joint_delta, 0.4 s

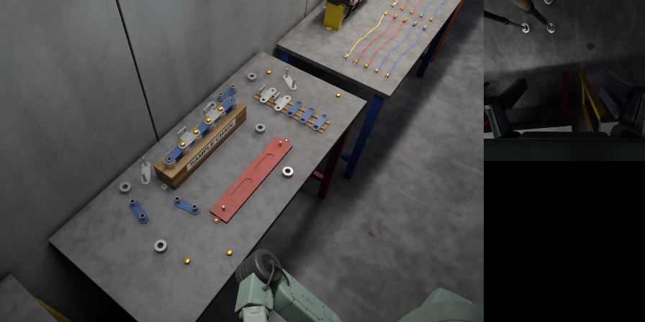R joints -5 113 -55 123 -51 103 -40, 296 298 150, 0 0 -100, 0 100 0, 120. Torso joints 564. Base. Camera 339 322 1259, 41 -41 -81, -71 -70 0

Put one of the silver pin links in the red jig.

R500499498503498498501500 T512
